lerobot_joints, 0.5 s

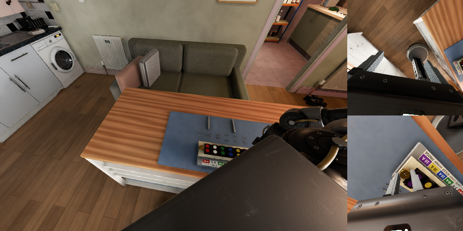R joints 76 103 -126 122 -44 -21 85, 159 -552 83, 0 0 -100, -24 97 0, 29. L joints -21 147 27 93 -79 51 122, 463 432 568, 0 0 -100, 0 -100 0, 110. Torso joints 870. Base. Head -29 50. Camera 118 -37 741, 57 -31 -76, -48 -88 0
{"right_j1.pos": 75.9, "right_j2.pos": 102.6, "right_j3.pos": -125.8, "right_j4.pos": 121.7, "right_j5.pos": -43.8, "right_j6.pos": -20.8, "right_j7.pos": 85.3, "right_grip.pos": 26, "left_j1.pos": -20.5, "left_j2.pos": 146.6, "left_j3.pos": 26.6, "left_j4.pos": 92.5, "left_j5.pos": -79.2, "left_j6.pos": 51.1, "left_j7.pos": 122.1, "left_grip.pos": 100, "t1.pos": 869.5, "forward.pos": 0.0, "left.pos": 0.0, "turn_left.pos": 0.0, "pan.pos": -28.6, "tilt.pos": 49.8}

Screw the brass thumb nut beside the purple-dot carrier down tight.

{"right_j1.pos": 75.9, "right_j2.pos": 104.4, "right_j3.pos": -122.4, "right_j4.pos": 123.5, "right_j5.pos": -47.6, "right_j6.pos": -20.3, "right_j7.pos": 86.5, "right_grip.pos": 36, "left_j1.pos": -20.5, "left_j2.pos": 146.6, "left_j3.pos": 26.6, "left_j4.pos": 92.6, "left_j5.pos": -79.2, "left_j6.pos": 51.0, "left_j7.pos": 122.1, "left_grip.pos": 100, "t1.pos": 869.6, "forward.pos": 0.0, "left.pos": 0.0, "turn_left.pos": 0.0, "pan.pos": -28.6, "tilt.pos": 49.8}
